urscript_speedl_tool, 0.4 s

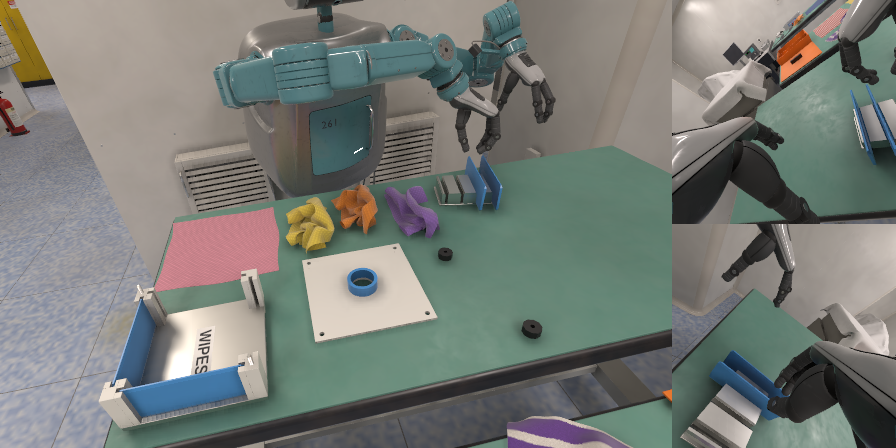R 282 363 787, -1 100 -1, 99 1 -12, 14, tips 15 32 125, 21 62 125, 4 61 125. L 436 344 924, 0 100 0, -56 0 83, 96, tips 15 12 123, 21 -106 124, 4 -106 125. Base. Camera 503, -5 57 82, 100 8 0

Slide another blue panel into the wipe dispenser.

speedl(in_tool([0.035, 0.032, 0.088, 0.01, 0.01, -0.13]), a=5) # right
rq_move(217) # right
set_thumb([0.000, 0.000, 0.000]) # right
set_index([0.000, 0.000, 0.000]) # right
set_middle([0.000, 0.000, 0.000]) # right
speedl(in_tool([0.000, 0.000, 0.000, 0.00, 0.00, 0.00]), a=5) # left
rq_move(0) # left
set_thumb([0.000, 0.000, 0.000]) # left
set_index([0.000, 0.000, 0.000]) # left
set_middle([0.000, 0.000, 0.000]) # left
set_base([0.000, 0.000, 0.000])
